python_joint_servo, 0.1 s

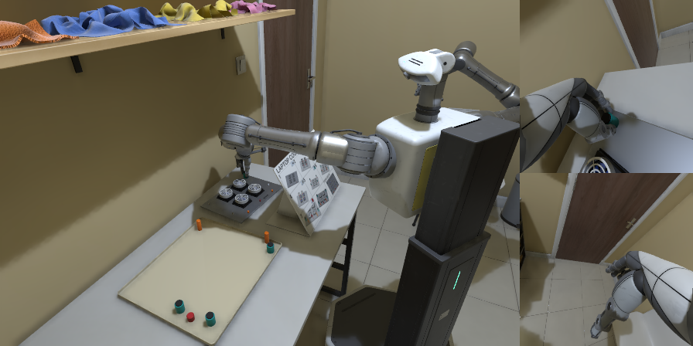R joints -14 84 52 128 90 -91 31, 427 -522 362, 0 0 -100, 100 0 0, 104, tips 9 -10 133, 25 112 135, 7 113 135, -11 113 131. L joints 83 61 -108 72 -86 24 -158, 742 316 40, 0 0 -100, -98 18 0, 20, tips 15 -32 134, 26 -68 135, 6 -68 135, -11 -46 60. Torso joints 666. Base. Camera -539 856 819, 78 -38 -49, -46 -89 -5
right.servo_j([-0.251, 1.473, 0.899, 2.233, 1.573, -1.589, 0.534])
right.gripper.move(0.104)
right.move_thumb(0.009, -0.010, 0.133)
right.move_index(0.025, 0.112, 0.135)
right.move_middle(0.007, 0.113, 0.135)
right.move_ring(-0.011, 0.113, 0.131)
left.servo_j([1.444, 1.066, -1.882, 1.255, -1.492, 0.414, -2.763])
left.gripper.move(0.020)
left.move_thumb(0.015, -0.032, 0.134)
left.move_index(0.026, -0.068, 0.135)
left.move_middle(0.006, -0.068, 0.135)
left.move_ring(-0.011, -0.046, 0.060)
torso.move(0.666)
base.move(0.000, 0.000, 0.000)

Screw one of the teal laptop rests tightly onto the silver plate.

left.servo_j([1.447, 1.065, -1.886, 1.258, -1.502, 0.410, -2.744])
left.gripper.move(0.021)
left.move_thumb(0.016, -0.032, 0.134)
left.move_index(0.026, -0.069, 0.135)
left.move_middle(0.006, -0.069, 0.135)
